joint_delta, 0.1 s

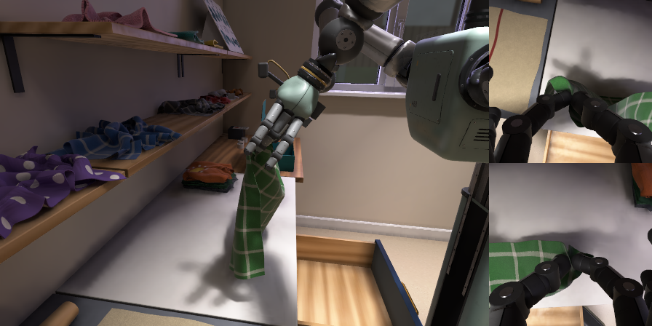R joints 124 19 -116 129 -69 -18 -74, 521 -75 1048, 59 1 -81, 2 -100 0, 0, tips 0 -9 145, 23 78 145, 0 8 147, -23 78 145. L joints 145 47 -128 137 -68 -6 -89, 510 239 1120, 56 6 -83, 11 -99 1, 0, tips 0 10 145, 23 -78 145, 0 -6 148, -23 -77 145. Torso joints 744. Base. Camera 445 797 1268, 16 -93 -32, -98 -18 2

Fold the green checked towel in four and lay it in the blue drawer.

R545528511536486517510501t500533478i500500500m500452461r500501500 L508512504494506517461500t500482491i500500500m500529483r500500500 B500500500
